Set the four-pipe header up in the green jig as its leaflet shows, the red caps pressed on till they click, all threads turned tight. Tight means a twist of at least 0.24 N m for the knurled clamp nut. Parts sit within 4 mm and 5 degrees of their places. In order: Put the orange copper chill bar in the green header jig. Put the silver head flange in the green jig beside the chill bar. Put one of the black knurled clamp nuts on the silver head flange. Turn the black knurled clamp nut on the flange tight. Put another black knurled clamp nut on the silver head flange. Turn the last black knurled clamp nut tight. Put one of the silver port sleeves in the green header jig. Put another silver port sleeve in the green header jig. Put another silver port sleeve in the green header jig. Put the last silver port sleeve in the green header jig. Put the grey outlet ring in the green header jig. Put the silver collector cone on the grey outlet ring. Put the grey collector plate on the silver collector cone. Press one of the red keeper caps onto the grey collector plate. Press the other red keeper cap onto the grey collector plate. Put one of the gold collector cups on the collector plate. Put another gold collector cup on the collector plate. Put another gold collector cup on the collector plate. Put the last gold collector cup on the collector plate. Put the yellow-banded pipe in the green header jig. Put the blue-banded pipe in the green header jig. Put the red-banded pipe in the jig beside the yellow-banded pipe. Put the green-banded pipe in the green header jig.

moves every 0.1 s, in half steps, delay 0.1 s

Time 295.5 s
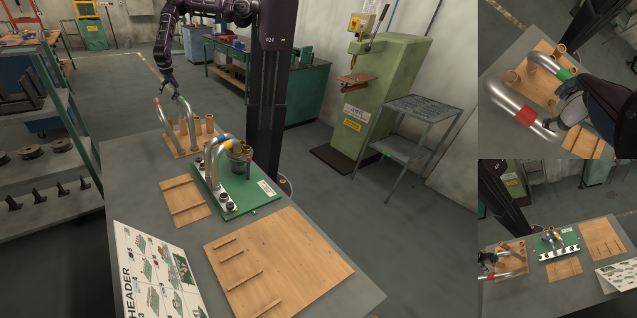C537 R402606531457589483581547536051t513508605i517571605m503571605r490571602l477573591e425511570

R443522481515506464500
R465514486509504477500
R486506492504502491500
hold
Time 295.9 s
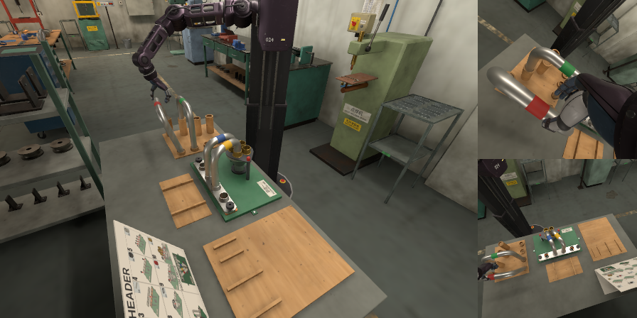C537 R394609529473596490589529537051t513508605i517571605m503571605r490571602l477573591e425523560

hold
hold
hold
R494524499
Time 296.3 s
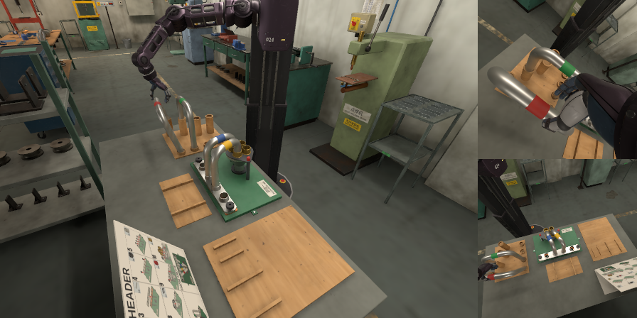C537 R394609529473596490589529536051t513508605i517571605m503571605r490571602l477573591e425523560

R489546498
R490550495
R492536495t500505500i500496500m500495500r500495500l500494500
R498522497
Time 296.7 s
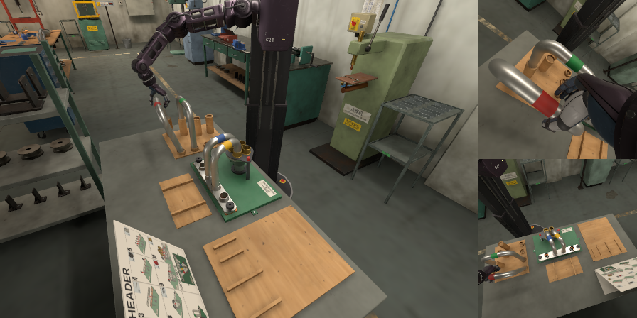C537 R392618528473596490589529536049t513508605i517570605m503570605r490570602l477572592e426531555

R499512498t500505500i500495500m500495500r500495500l500494500
Rt500504500i500495500m500495500r500495500l500494500
Rt500504500i500495500m500495500r500495500l500494500
Rt500504500i500495500m500495500r500495500l500494500
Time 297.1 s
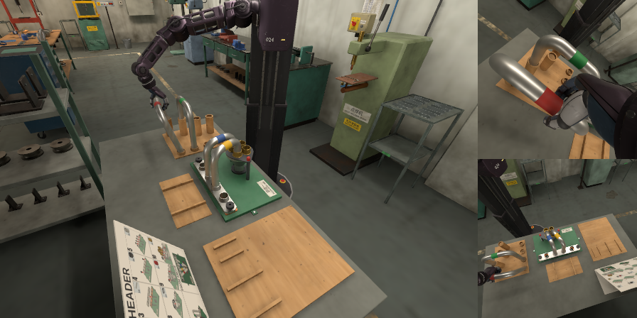C537 R391619528473596490589529536037t513514605i517564605m503563605r490563602l477563591e427533554

Rt500504500i500494500m500495500r500496500l500495500
Rt500504500i500494500m500495500r500496500l500495500
Rt500501500i500499500m500501500r500501500l500495500
Rt500508498i500496499m500499499r500499500l500498500
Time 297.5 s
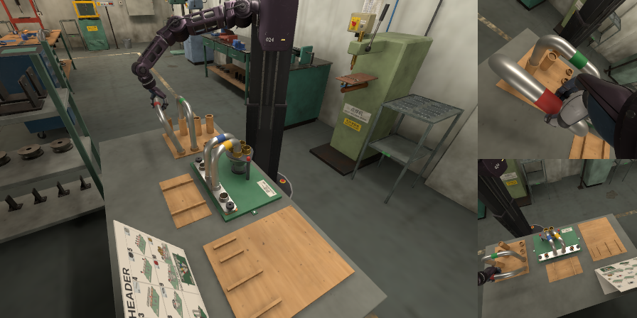C537 R391619528473596490588529536032t513516605i517560606m503561605r490561602l477557592e427533554

Rt501517496i500492498m500496499r500498500
Rt502523494i500488497m500493498l500499500
R506496501499500503500t502521494r500497499
R520492509495496510500t502522494i500486497m500492498r500496499
R536486515490492518500
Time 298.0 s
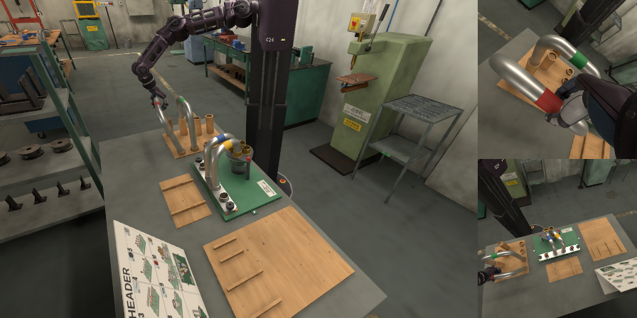C537 R392619528470595489587532537029t513519604i518559605m503560605r489560602l477557592e426530556

R549486521489490524500r500497500
R551488525489488524500
R551494525489488524500
R547492522488490522500
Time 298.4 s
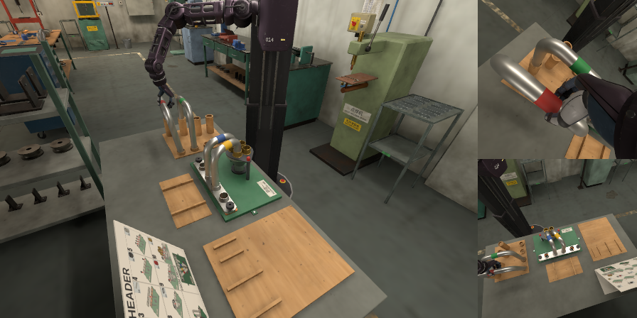C537 R400618532457588479578548541029t513519605i518560606m503560606r489560602l477557592e425518566

R535482514490494514500
R519466507t501522493i499486496r500496499l500498500
R507450500e503474524
R504442500
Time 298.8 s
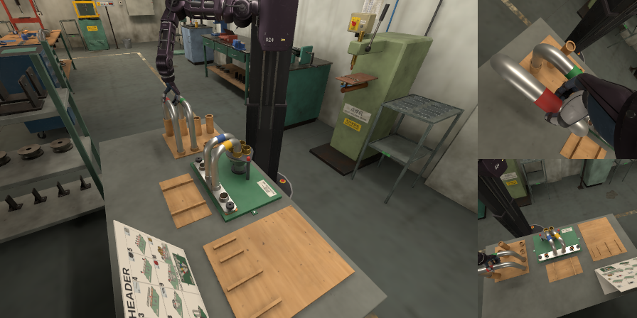C537 R404613534452584474574554540029t514519604i517560606m503560606r489560602l477556592e425511570

R503454501
R504476502
Rt499520494i500484496m501491497r501496499l500499500
hold
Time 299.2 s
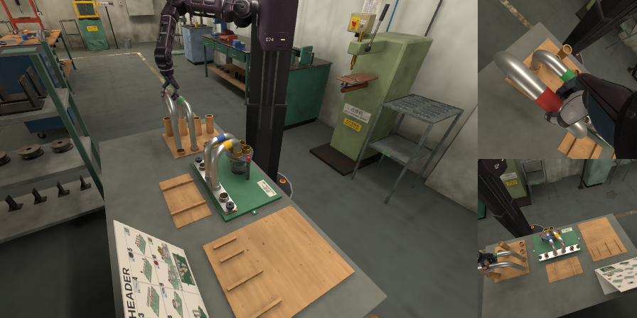C537 R404608534452584474574554540028t514520604i517561606m503560606r489560602l477555592e426508573

hold
R517470478500504500500
R531446455500508500500
R541438429500510500500
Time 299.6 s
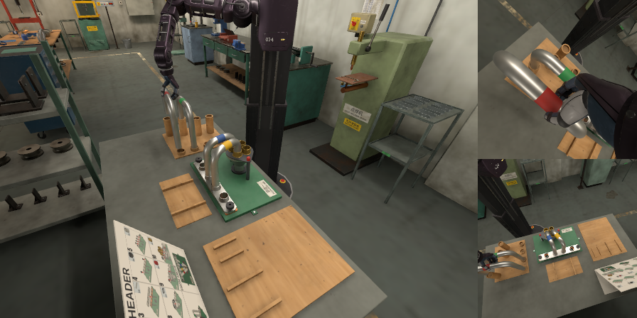C537 R406603530452584475575554538028t514519604i517560606m504560606r490560602l477555592e426507573

R542450417502510499500t498521494i500485496l501499500
R543462407500510500500
R543470404500510500500
R543476404500508500500
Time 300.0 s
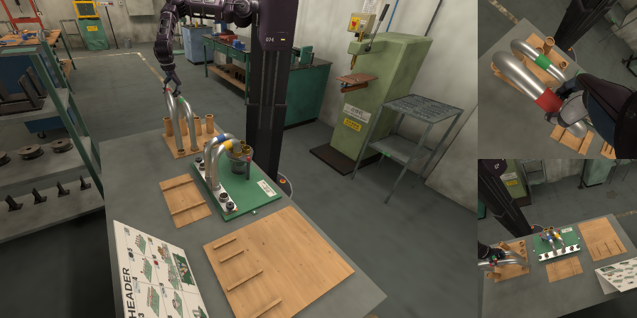C537 R413596513451584479577554534029t514519605i518560606m504560606r490560602l478555592e425512568

R546478405500508500500
R549480405500510500500
R552482406500512500500
R554482409498514501500
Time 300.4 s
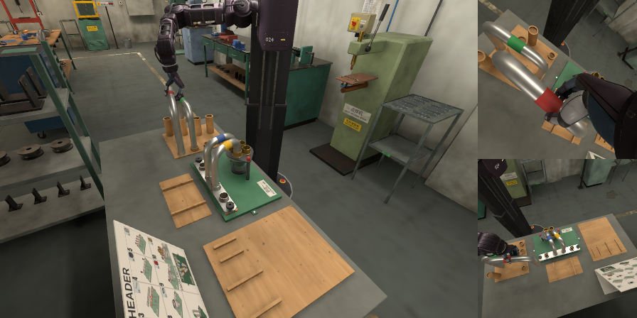C537 R422593495450585483580553529029t514519605i518560606m504560606r490560602l478555592e425524555

R557482410498514501500e517536418
R561482414500516500500e521514413
R564480414500516500500e524496411
R569478418500518500500e528488414
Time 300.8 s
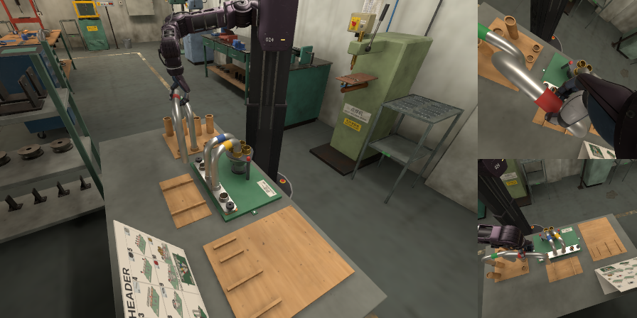C537 R433590478448585489582553520029t514519605i518560606m504560606r490560602l478555592e429528539

R572478424498520501500e532488416
R577476428498522501500e535484421
R580478433500522500500e541480422
R585476437500524500500e545470425
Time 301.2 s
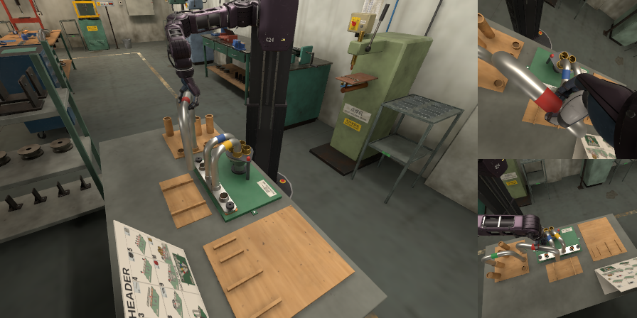C537 R447587463447585497584553508029t514519605i518560606m504560606r490560602l478555592e436526523

R589478442500524500500e550464426
R594480447500524500500e553460431
R598480452499524498500e555458434
R599486459499524498500
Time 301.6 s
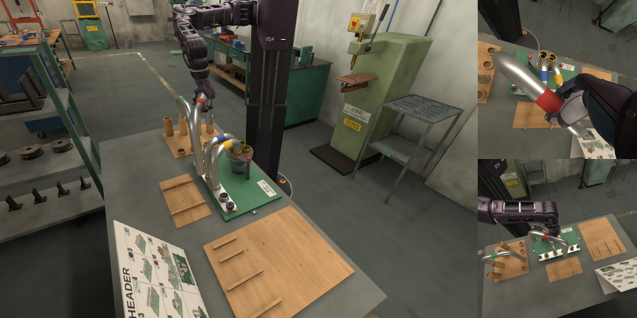C537 R464585452447585506585553495029t514519605i518560606m504560606r490560602l478555592e447518508

R597492462500522500500e560484445
R597510467500522500500e562500449
R592526470498520501500e564510455
R581550475500520500500
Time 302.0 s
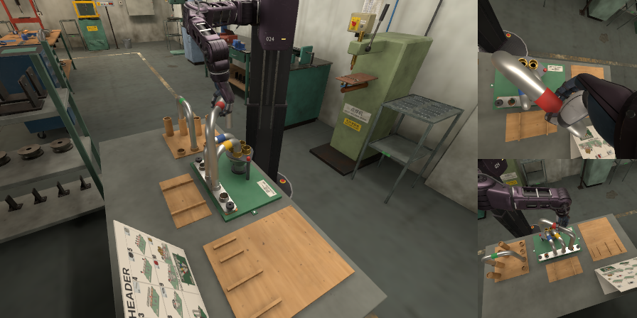C537 R482587445449585514583553482029t514519605i518560606m504560606r490560602l478555592e459518498

R566566477499518498500
R546578483499516498500
R530572488497514499500
R516546495498510501500
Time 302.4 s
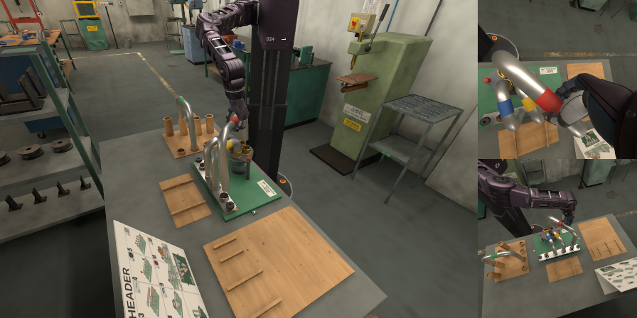C537 R492601441451585520581553473029t513519605i518560606m504560606r490560602l478555592e470527493

R507516500
hold
hold
R504494502
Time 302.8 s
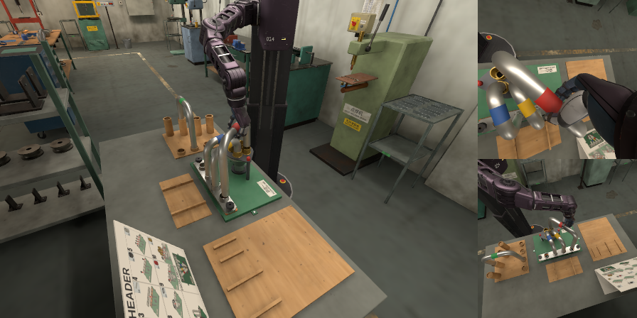C537 R493604440451585521580553471029t513519605i518560606m504560606r490560602l478555592e472529493

hold
hold
R506500506498502504500
R505504508494504506500
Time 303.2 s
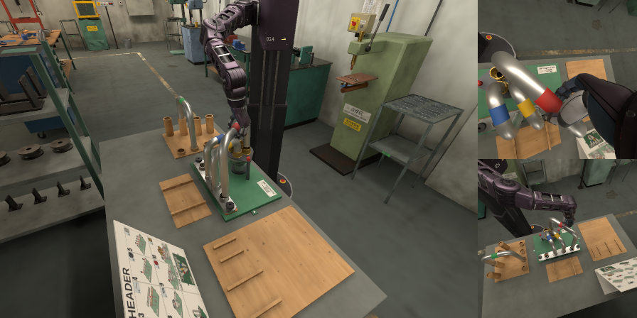C537 R493604440451585520579553470029t513519605i518560606m504560606r490560602l478555592e472529493

R505508508
R503506505497502502500t498521494l499499500
R504508502
R503506501
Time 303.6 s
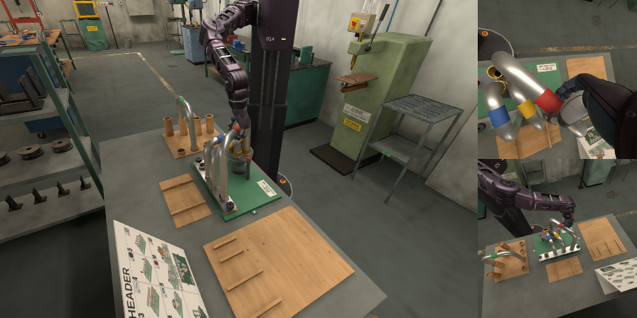C537 R493607441449584519578554468029t513519605i518560606m504560606r490560602l477555592e472530493

hold
hold
hold
R503490501
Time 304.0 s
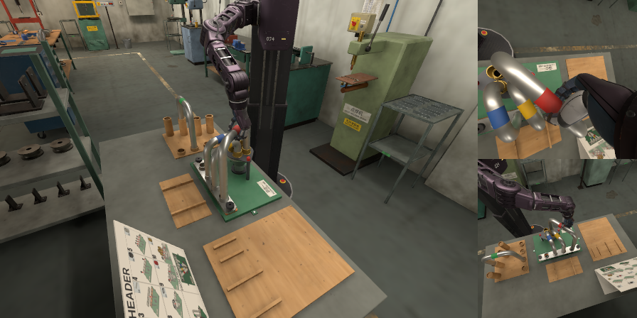C537 R493607441449584519578554468029t513518605i518559606m504559605r490559602l477555592e472531493

R503480501
R503470501
R502468503e493476497
R503476505
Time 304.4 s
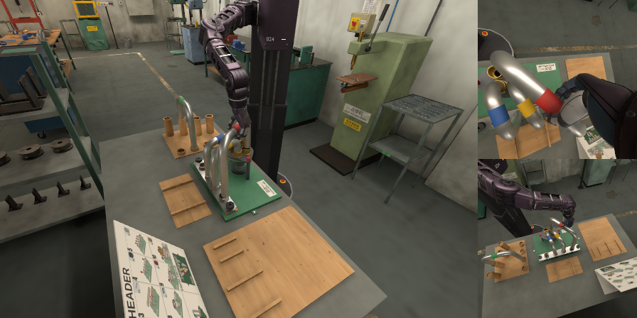C537 R493604440449584519578554468029t513518605i518559606m504560606r490559602l477555592e471528493

hold
hold
R504494502
hold
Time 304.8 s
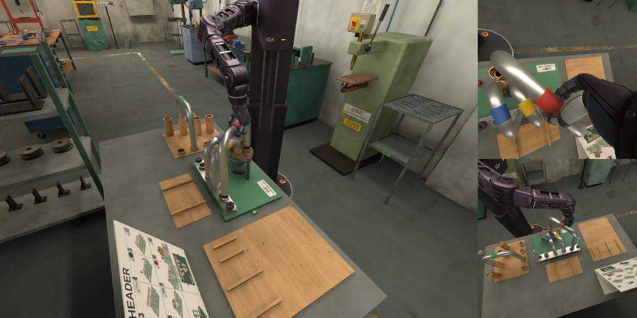C537 R493603441449584519578554468029t513518605i518559606m504560606r490559602l477555592e470527493

R505500504499502503500t498522493i499487496r500497499l501500500
R505510504
R505516504499502503500
R504512502
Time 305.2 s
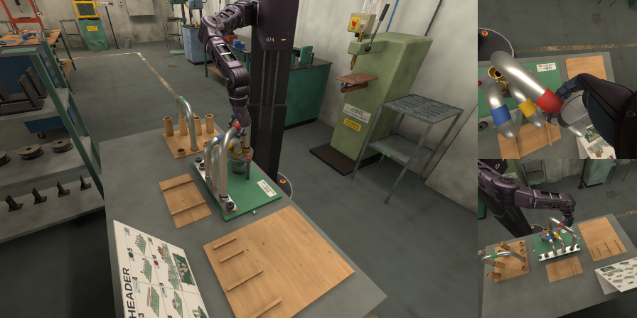C537 R493605441449583520577555467029t512519605i517560605m504560606r489560602l477556592e471528493

R504508502498500501500t499521494l501498499
R505506504
R505504504
Rl500499500
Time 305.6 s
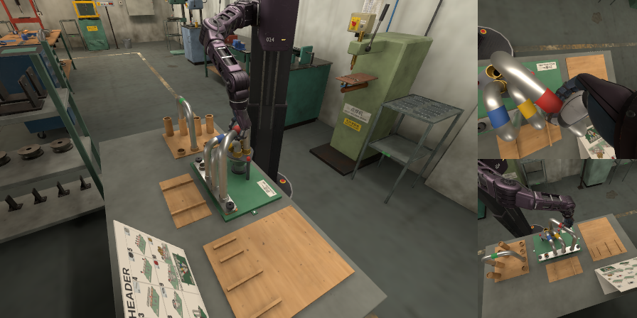C537 R493608441448583519576555467029t512519605i517560605m504560606r489560602l478555591e472530493

hold
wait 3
R503492505
hold
hold
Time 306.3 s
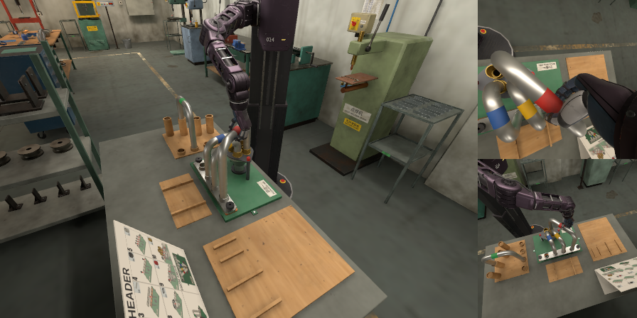C537 R493608441448583519576555467029t512519605i517560605m504560606r489560602l477555592e472530493

hold
R505508504
R505522504
R505530504t500521494l499499500
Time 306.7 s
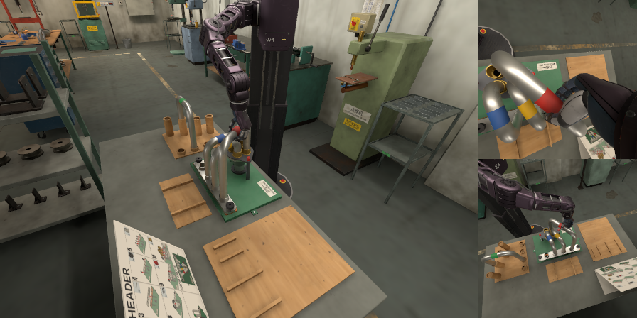C537 R493610441448583519576555467029t512519605i517560605m504560606r489560602l478555592e472531493

R502528503t500516496i500490498m500494498r500498500
R502518503t500506499i500496499m500498499r500499500l500499500
R502508503t500499500i500501500m500501500r500501500l500501500
Rt500497500i500503500m500503500r500503500l500503500
